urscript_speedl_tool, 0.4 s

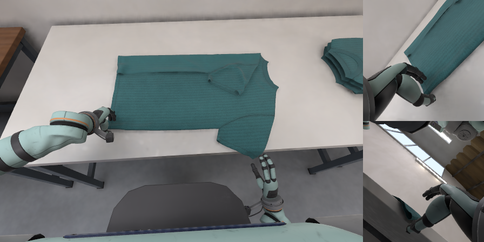R 257 572 150, -23 7 97, -1 -100 7, 74, tips 12 -4 105, 18 82 105, 3 82 105. L -242 539 269, 0 100 -1, -3 -1 -100, 39, tips 13 -14 104, 17 -66 105, 3 -66 105. Base. Head -3 56. Camera 1372, 0 88 47, 100 -1 0

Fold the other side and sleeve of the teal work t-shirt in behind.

speedl(in_tool([-0.002, 0.006, 0.044, 0.00, 0.00, 0.00]), a=5) # right
rq_move(23) # right
set_thumb([0.000, 0.000, 0.000]) # right
set_index([0.000, 0.000, 0.000]) # right
set_middle([0.000, 0.000, 0.000]) # right
speedl(in_tool([0.001, -0.001, 0.007, 0.00, 0.00, 0.00]), a=5) # left
rq_move(129) # left
set_thumb([0.000, 0.000, 0.000]) # left
set_index([0.000, 0.000, 0.000]) # left
set_middle([0.000, 0.000, 0.000]) # left
set_base([0.000, 0.000, 0.000])
set_head([0.00, 0.00])
